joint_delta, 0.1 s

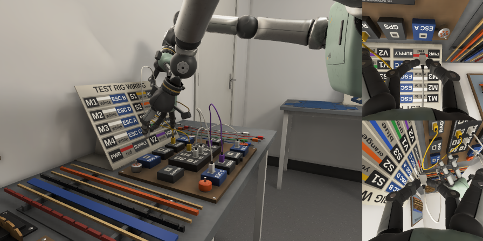R joints 101 17 -97 54 -67 32 -28, 705 -28 247, 7 53 -84, -96 25 8, 11, tips 0 -13 145, 23 102 129, 0 16 146, -23 103 129. L joints 108 30 -122 103 -51 -18 59, 652 144 131, 52 -5 -85, 17 98 5, 10, tips 0 15 146, 23 -102 129, 0 -13 144, -23 -103 129. Torso joints 721. Base. Camera 299 787 317, 35 -91 -21, -94 -35 0

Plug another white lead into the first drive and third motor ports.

R500500500500500500500489t500509496i500500500m502483493r498499501 L463496488487532471484490t500485494i500500500m500518491r500501500 B500500500
